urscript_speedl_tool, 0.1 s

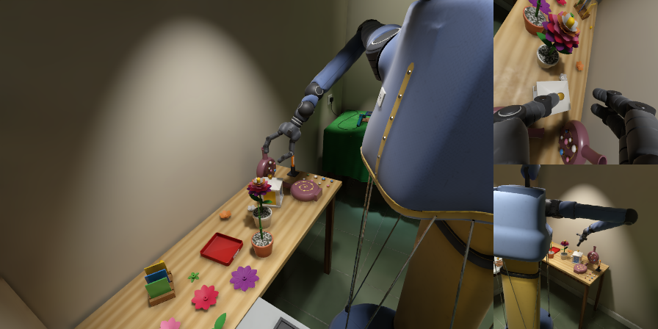R 67 595 1144, -64 75 -16, -74 -53 41, 57, tips 0 -41 176, 15 39 178, -15 39 178. Base. Camera 883, -6 48 87, 99 12 0

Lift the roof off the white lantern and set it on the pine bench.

speedl(in_tool([-0.058, -0.064, 0.067, -0.03, -0.17, 1.27]), a=5)
rq_move(159)
set_thumb([0.000, 0.000, 0.000])
set_index([0.000, 0.000, 0.000])
set_middle([0.000, 0.000, 0.000])
set_base([0.000, 0.000, 0.00])
